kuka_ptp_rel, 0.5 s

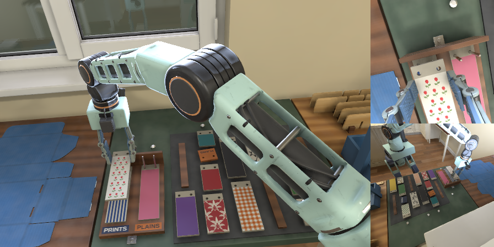R joints -24 58 -4 53 4 69 40, 643 251 104, 0 0 -100, -34 -94 0, 55. Torso joints 302. Camera -15 298 703, 73 -28 -62, -40 -91 -5

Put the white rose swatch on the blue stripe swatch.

PTP_REL {A1 -0.53, A2 1.38, A3 0.03, A4 -1.71, A5 -0.01, A6 0.33, A7 0.64}
GRIP(45.9)
